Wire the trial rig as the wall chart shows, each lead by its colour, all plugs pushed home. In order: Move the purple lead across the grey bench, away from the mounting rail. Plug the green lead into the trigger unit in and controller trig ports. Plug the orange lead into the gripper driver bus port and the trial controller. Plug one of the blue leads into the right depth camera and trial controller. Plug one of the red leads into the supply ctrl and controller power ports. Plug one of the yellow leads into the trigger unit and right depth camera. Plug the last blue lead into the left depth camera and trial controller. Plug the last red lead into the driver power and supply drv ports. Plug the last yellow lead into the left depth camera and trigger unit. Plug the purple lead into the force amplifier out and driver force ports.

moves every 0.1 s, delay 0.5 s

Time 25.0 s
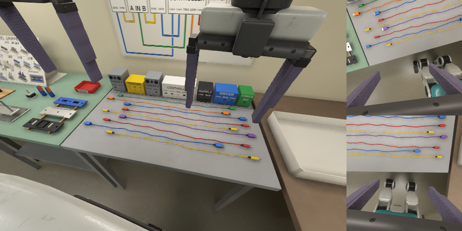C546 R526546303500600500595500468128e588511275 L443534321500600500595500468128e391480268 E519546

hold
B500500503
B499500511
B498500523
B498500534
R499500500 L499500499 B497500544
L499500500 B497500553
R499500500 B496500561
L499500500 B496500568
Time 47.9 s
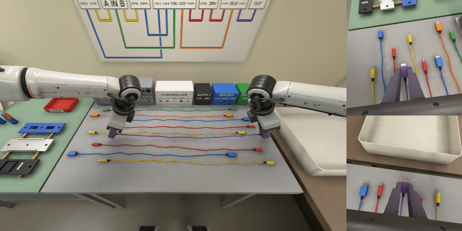C548 R597610328549587500500500400017e619536280 L436609328450587500499499600017e406529296 E500548

R499501450 L501501450e498487495
R500508452 L501508452e503496500
R500516457 L501516458e503506504
R499528472 L500528472e507516508
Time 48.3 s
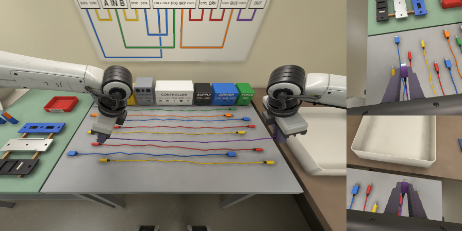C548 R597598310549587501501501400017e627528270 L436597309450587501500499600017e400516291 E500548

R499537487 L501537487499500500500e510522511
R500537496 L501537496e506527509
R500532499 L500532499e502527505
R499523500 L500523500
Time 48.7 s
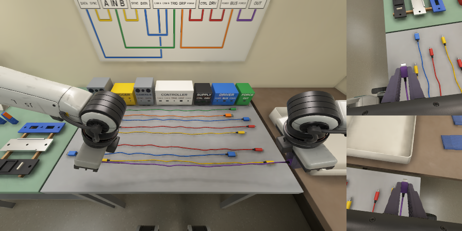C548 R597601290549587501501501400017e632531260 L436601289450586501500499600017e400515291 E500548

R499515500 L501515500
R500507500 L501507500
R500502500 L500502500
hold
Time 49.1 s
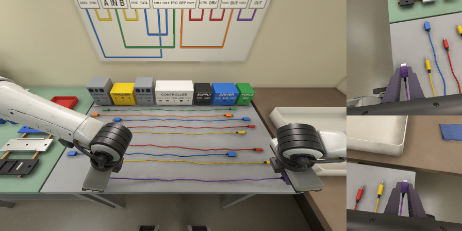C548 R597614286550587500500500400017e632535261 L436614285449586500499500600017e403522294 E500548

hold
R500500500500500500515 L500500500500500500514
R500500500500500500508 L500500500500500500508
hold
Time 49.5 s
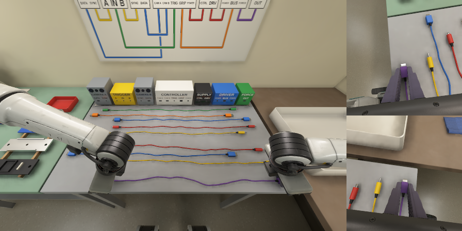C548 R597620286549587500500500400017e631538263 L436620286450586500500500600017e404528295 E500548

hold
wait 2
R500498500 L500498499
R500489498 L500490498
R499478497500499500500 L500481497
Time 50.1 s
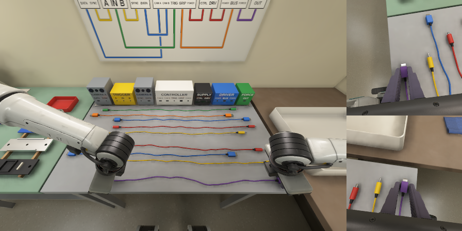C548 R597620286549587500500500400032e631538263 L436620286450586500500500600020e403528295 E500548

R495470501499497501500 L500472500500502500500
R490467510499494503500 L499467506499505499500
R484474521498490506500 L498473519499509498500
R480483530497486508500 L497482530499513498500
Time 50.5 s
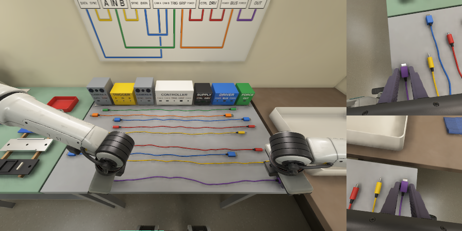C548 R597619286549587500500500400025e631537262 L436619285450586500500500600025e403528295 E500548

R478488535496485508500 L498487535499515498500
R478488536496485509500 L498488536499516497500
R478488535497484509500e493490511 L498488536499517497500e488490488
R479488534498484509500e492489511 L498488535499517497500
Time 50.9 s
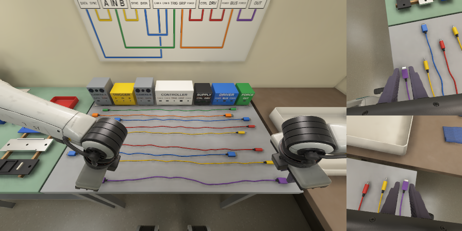C548 R594606288546589503507499400025e632533261 L436607287451587502505500600025e400521292 E500548

R479488534497485509500e492493512 L498488535499516497500
R478488535497485509500 L498488535499516497500
R479489533498485509500 L498488534500515497500
R482490530498486508500 L498489531500514497500
